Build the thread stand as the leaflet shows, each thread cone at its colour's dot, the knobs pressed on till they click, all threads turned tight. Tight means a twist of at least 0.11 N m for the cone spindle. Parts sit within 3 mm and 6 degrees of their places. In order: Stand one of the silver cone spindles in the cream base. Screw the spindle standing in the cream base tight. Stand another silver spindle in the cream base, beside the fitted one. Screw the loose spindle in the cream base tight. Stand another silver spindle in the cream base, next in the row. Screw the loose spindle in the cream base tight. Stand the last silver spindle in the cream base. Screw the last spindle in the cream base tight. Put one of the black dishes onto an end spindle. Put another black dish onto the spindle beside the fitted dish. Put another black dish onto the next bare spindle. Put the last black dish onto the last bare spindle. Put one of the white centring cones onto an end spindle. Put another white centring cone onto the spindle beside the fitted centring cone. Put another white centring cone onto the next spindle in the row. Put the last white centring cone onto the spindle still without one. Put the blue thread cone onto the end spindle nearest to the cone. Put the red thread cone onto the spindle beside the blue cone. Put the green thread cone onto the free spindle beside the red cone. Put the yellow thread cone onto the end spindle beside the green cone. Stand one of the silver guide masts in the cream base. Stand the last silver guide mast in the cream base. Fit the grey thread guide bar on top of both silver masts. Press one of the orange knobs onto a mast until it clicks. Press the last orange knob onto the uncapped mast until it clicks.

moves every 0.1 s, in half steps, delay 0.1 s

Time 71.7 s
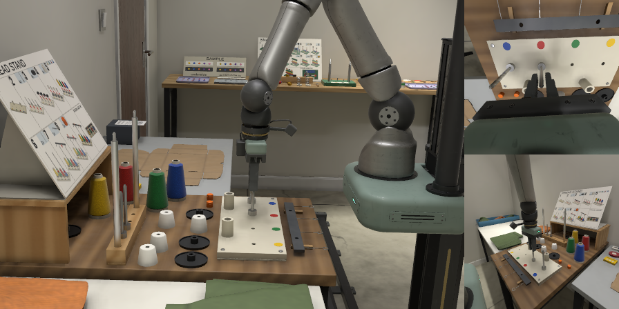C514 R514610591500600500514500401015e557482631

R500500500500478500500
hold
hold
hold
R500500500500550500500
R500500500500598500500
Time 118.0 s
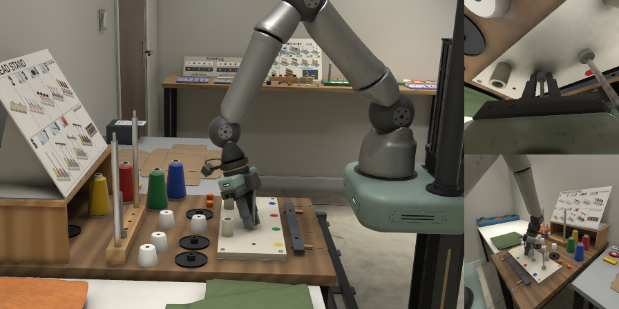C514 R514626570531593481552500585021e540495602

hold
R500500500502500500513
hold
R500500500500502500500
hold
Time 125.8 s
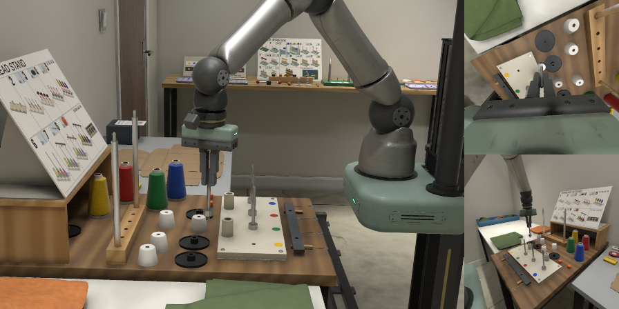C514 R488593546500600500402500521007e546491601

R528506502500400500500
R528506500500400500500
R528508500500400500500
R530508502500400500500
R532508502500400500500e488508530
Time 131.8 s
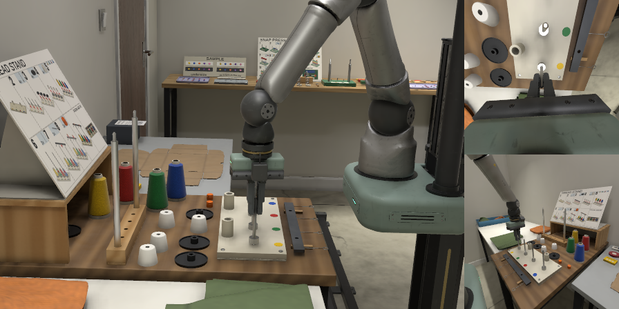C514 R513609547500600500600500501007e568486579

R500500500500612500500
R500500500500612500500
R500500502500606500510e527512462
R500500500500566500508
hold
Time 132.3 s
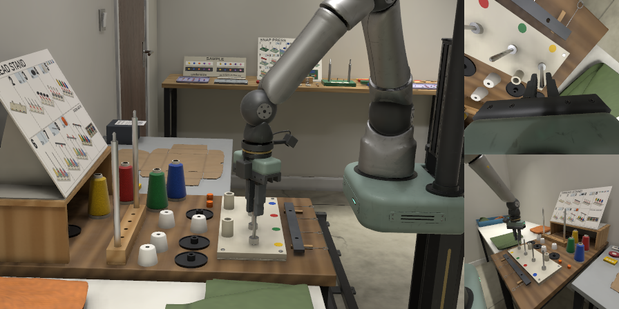C514 R513609548500600500553500415017e574488571

R500502502500502500500
hold
R500500500
hold
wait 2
R500500500500452500500
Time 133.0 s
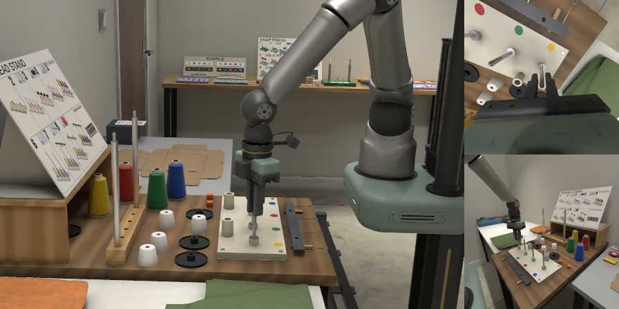C514 R513609548500600500550500413015e575488569

R500500500500402500500
R498500500500388500500
R500500500500388500500
R500500500500386500500
R500500500500386500500
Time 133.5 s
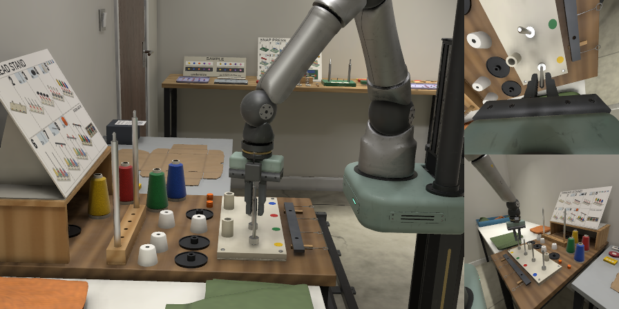C514 R513609548500600500599500487015e570486575

R500498500500388500500
R500498500500388500500
R500500500500386500500
R500502500500386500500
R500500500500388500500
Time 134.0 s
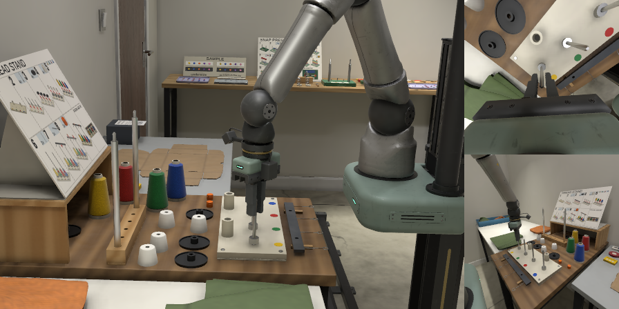C514 R513609548500600500557500582015e565485583

R500500500500388498500
R500500500500386498500
R500500500500388500500
R500500500500388500500
R500500500500386500500
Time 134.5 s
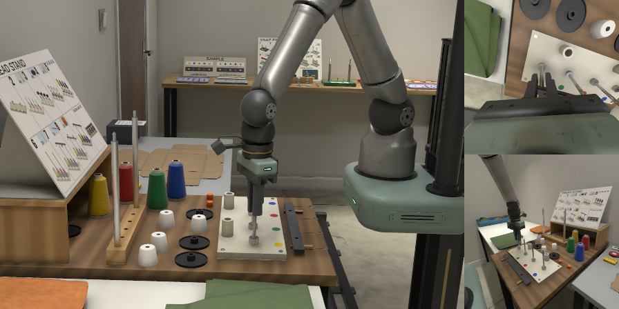C514 R513609548500600500453500589015e559485590

R500500500500386500500
R500500500500388500500
R500500500500388500500
R500500500500388500500
R500500500500388500500
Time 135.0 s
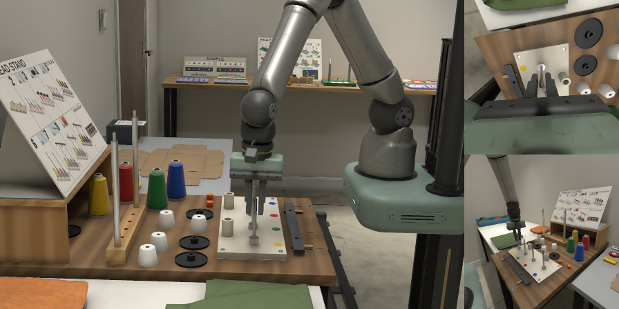C514 R513609547500600500400500499015e553486597

R500502500500386500500
R500500500500386500500
R500500500500388500500
R500500502500388500500
R500500500500386500500
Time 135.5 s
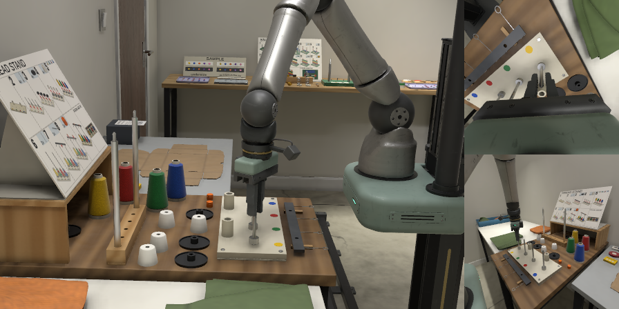C514 R513609548500600500455500411015e546489605

R500500500500386500500
R500502500500388500500
R500502500500388500500
R500500500500396500485
R500500500500436500500
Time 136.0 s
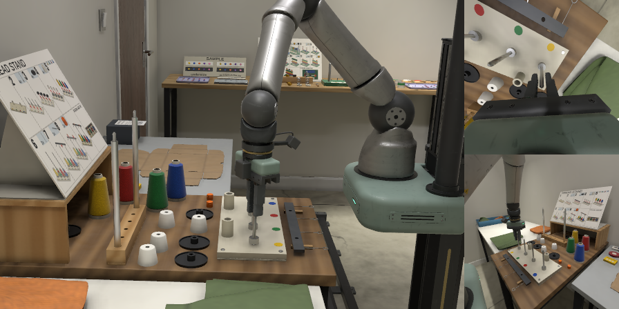C514 R513609548500600500558500418015e538495614

R500500500500478498500
hold
hold
hold
R500500502500550500500
R500500502500598500500
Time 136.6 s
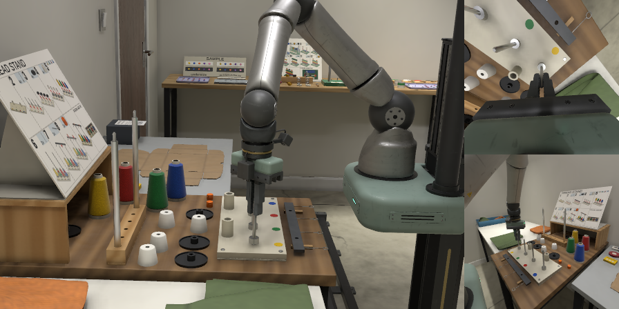C514 R513609547500600500572500431007e536497617

R500500500502612500500
R500500500502614500500
R500500500500614500500
R500500500500614500500
R500500500500614500500
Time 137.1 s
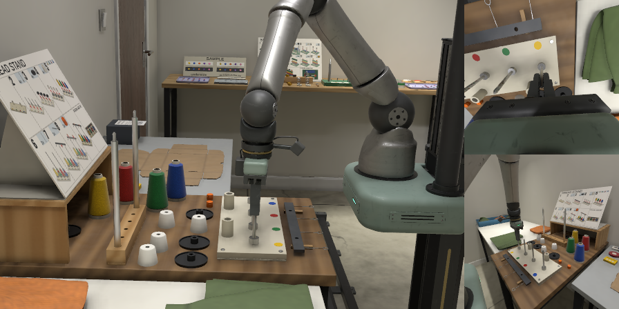C514 R513609548500600500478500402007e544491608

R500500500500612500500
R500500500500612500500
R500500500500614500500
R500500500500614500500
R500500500500612500500
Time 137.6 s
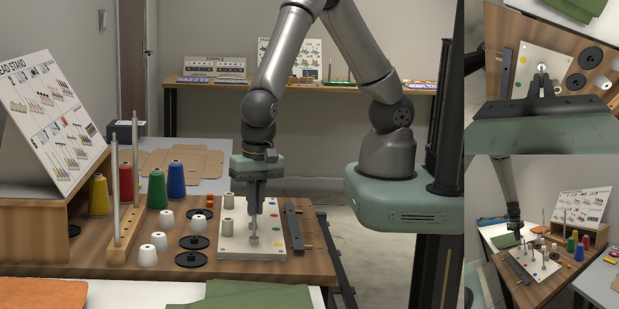C514 R513609548500600500403500475007e551487600

R500500500500612500500
R500500500500614500500
R500500500500614500500
R498500500500612500500
R498500500500612500500
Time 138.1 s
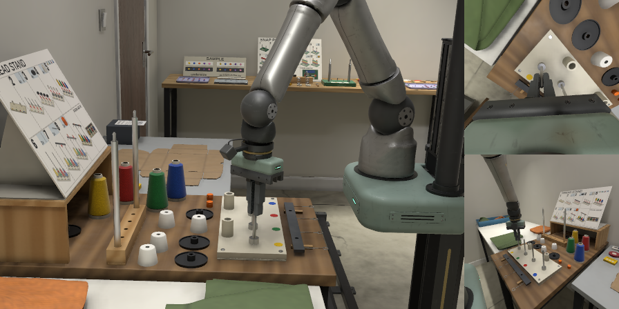C514 R513609548500600500433500574007e557485592

R498500500500614500500
R498500500500614500500
R498500500500612500500
R498500500500612500500
R498500500500614500500
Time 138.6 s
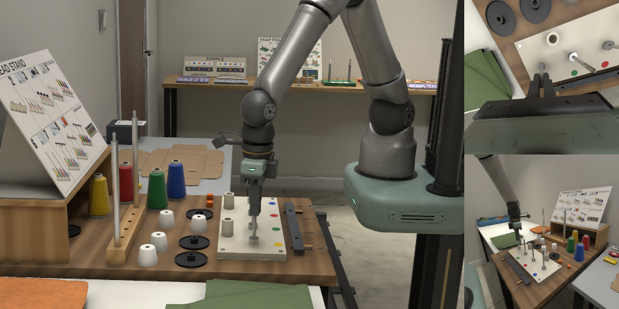C514 R513609547500600500535500594007e563485585

R498500500500614500500
R498500502500612500500
R500500502500612500500
R500502502502614500500
R500502502502614500500
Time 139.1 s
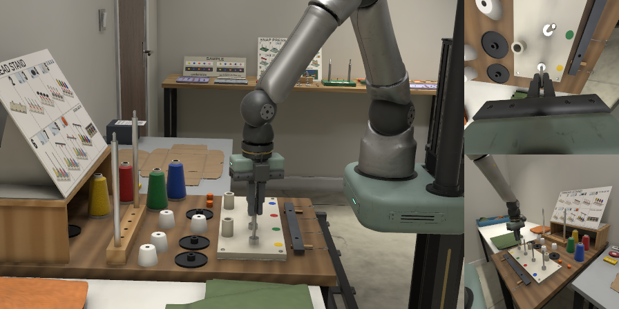C514 R513609547500600499599500512007e569486578

R500502502502612500500
R500502502502612500500
R500502502502606500510e527514462
R500500500500564500508
R500500500500520500500
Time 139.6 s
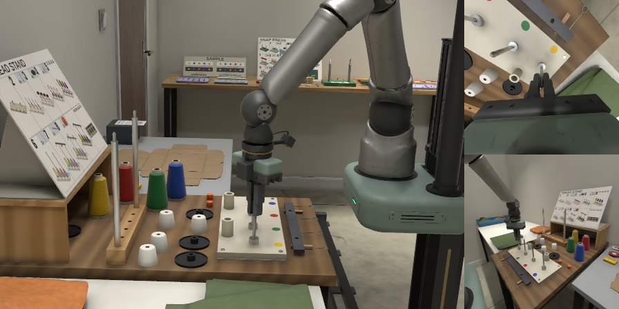C514 R513610548500600500558500418015e575488569

hold
hold
hold
hold
R500500500502452500500
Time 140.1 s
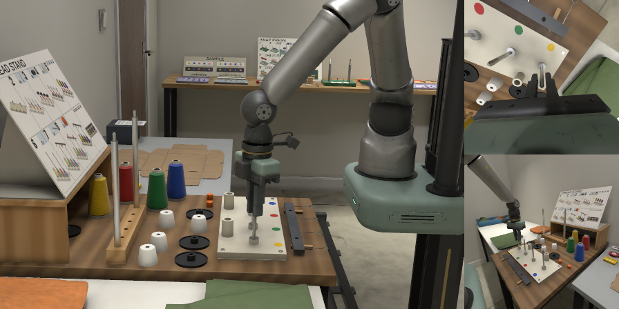C514 R513610548500600500550500414015e576489568

R500500500502404500500
R500500502500388500500
R500500500500386500500
R500500500500386500500
R500500500500386498500
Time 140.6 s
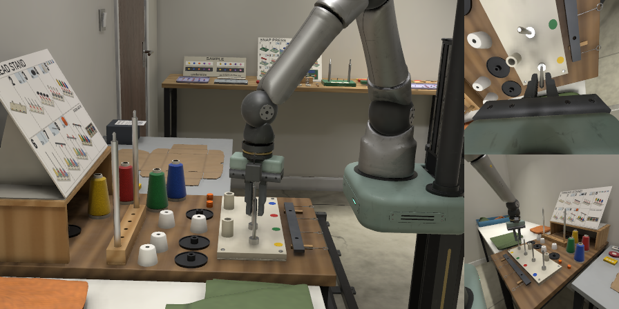C514 R513610548499600500599501487015e571487574

R500500500500388498500
R500500500500388500500
R500500500500388500500
R500500500500388500500
R500500500500386498500
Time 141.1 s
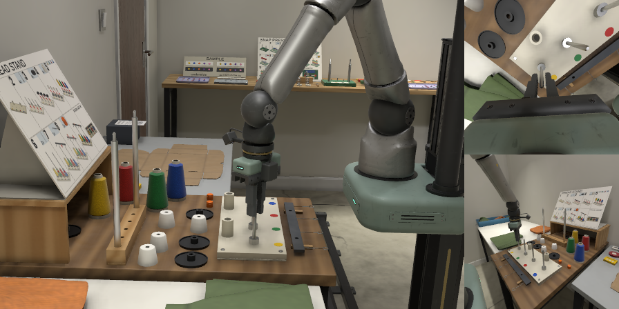C514 R513610548500600500557500582015e565485582

R500500500500386498500
R500500500500388500500
R500500500500388500500
R500500500500386500500
R500502500500386500500
